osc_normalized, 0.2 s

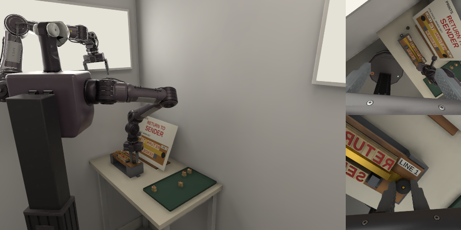R 335 -263 95, 0 0 -100, -10 -99 0, 24. L 452 -43 613, 13 -9 -99, 9 -99 10, 110. Base. Camera -885 -577 738, 96 6 -28, 6 -100 -1

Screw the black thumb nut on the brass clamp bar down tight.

[0.000, 0.000, 0.000, -0.001, 0.001, -0.711, 0.74, 0.000, 0.000, 0.000, 0.000, 0.000, 0.000, -1.00, 0.000, 0.000, 0.000]
